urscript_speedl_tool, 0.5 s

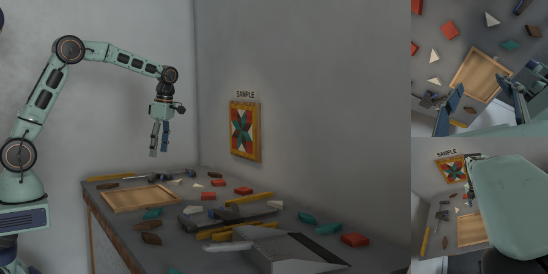R -183 272 1580, -16 99 5, -29 0 -96, 89. Base. Camera 472, 0 14 99, 100 3 0

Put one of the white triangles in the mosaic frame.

speedl(in_tool([0.227, -0.011, 0.028, 0.26, -0.23, 1.13]), a=5)
rq_move(90)
set_base([0.000, 0.000, 0.000])
